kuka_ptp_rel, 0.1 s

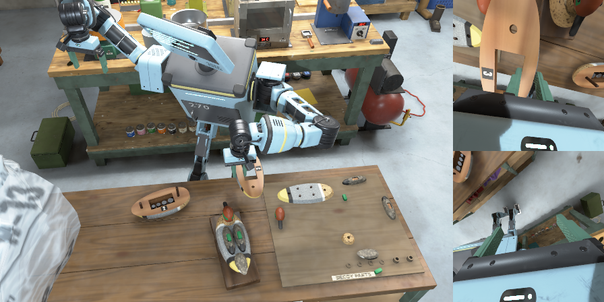R joints 36 130 29 98 -40 114 -153, 308 -392 444, 0 0 -100, 0 -100 0, 110. L joints 126 49 -82 115 102 -101 92, 444 218 175, -1 0 -100, 41 -91 0, 28. Torso joints 399. Base. Camera 1264 416 1221, -65 -19 -74, -27 96 -1

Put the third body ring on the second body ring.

R: PTP_REL {A1 -0.06, A2 -0.01, A3 -0.02, A4 0.11, A5 0.00, A6 -0.09, A7 0.05}
L: PTP_REL {A1 -0.05, A2 -3.38, A3 0.09, A4 -1.54, A5 -0.03, A6 0.00, A7 -2.05}
L: GRIP(22.7)
